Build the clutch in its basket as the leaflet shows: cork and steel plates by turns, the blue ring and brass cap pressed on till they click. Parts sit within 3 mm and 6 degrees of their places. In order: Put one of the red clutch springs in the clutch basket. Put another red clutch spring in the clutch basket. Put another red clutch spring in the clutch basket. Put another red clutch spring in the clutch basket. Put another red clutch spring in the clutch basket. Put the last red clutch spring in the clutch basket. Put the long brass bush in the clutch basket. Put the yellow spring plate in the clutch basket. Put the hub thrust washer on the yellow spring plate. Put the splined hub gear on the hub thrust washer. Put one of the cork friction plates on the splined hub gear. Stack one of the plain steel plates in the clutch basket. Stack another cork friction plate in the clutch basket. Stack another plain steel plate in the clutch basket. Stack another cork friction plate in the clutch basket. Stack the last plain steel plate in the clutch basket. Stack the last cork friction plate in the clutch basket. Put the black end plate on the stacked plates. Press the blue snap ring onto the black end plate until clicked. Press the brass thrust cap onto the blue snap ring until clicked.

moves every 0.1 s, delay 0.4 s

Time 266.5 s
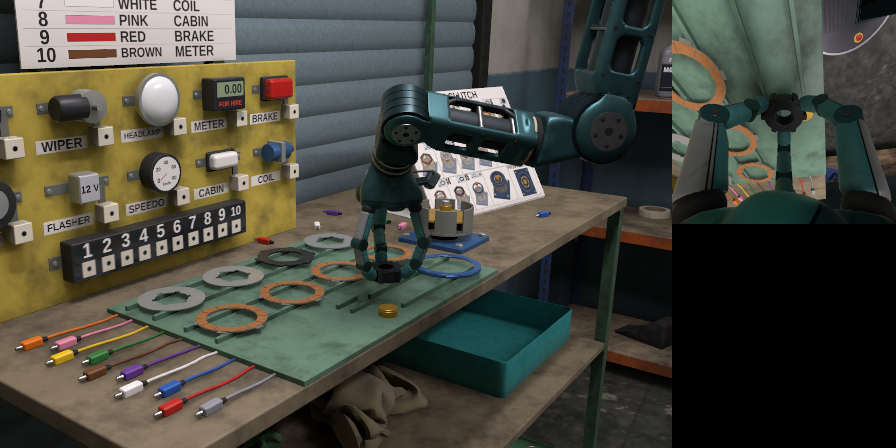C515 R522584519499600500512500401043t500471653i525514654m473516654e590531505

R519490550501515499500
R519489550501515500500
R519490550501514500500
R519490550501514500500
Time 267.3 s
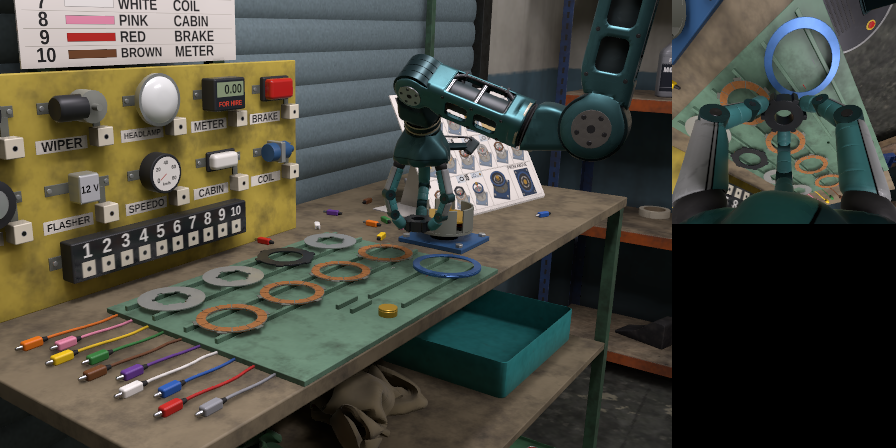C515 R538576559499600499471499404043t500471653i525514654m473516654e590531511

R519494551501511500500
R519496549501511500500
R517498545501510499500
R514501539501508499500
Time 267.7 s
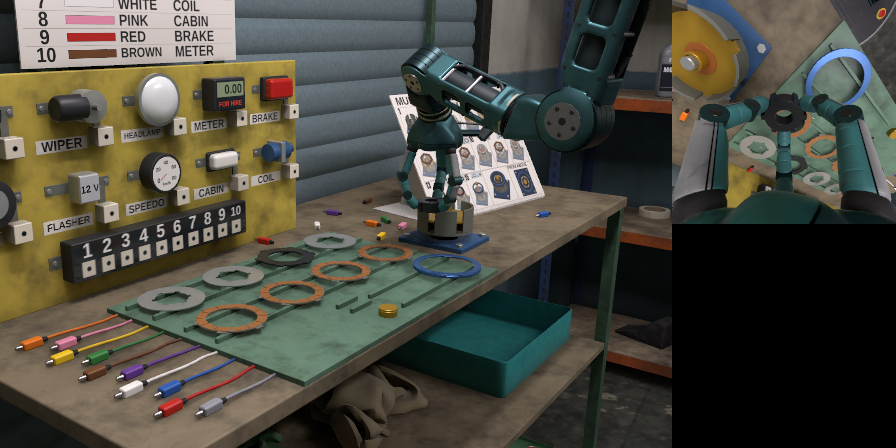C515 R546573580499600499455499411043t500471653i525514654m473516654e585529520

R510502528501506500500
R506503517
R503503507501501500500
R501503501
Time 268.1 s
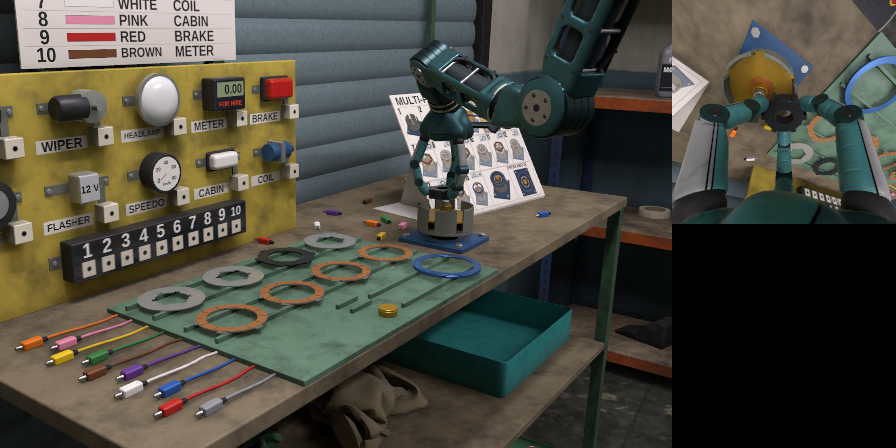C515 R554573599500600499443499418043t500471653i525514654m473516654e581526532

hold
hold
hold
hold
